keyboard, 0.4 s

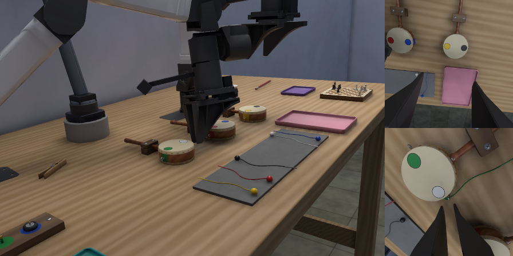R -6 229 672, 8 98 -18, -47 20 86, 16. L 146 87 848, -2 100 -1, 69 2 73, 75. Camera 256, -2 30 95, 100 6 0

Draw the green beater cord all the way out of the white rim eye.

R> a5 f8 s4 k1 q1 j1
